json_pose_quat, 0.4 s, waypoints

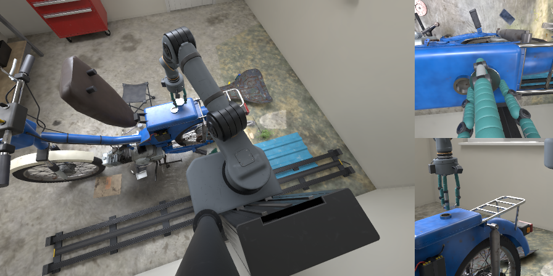R 628 152 42, 0 1 -100, 65 -76 -1, 58. Camera -4 152 852, 38 -11 -92, -28 -96 0
{"arm": {"position": [0.628, 0.152, 0.042], "rotation": [0.003, -0.939, -0.344, -0.001], "gripper": 0.058}}

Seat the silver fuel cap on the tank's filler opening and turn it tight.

{"arm": {"position": [0.620, 0.166, 0.042], "gripper": 0.046}}
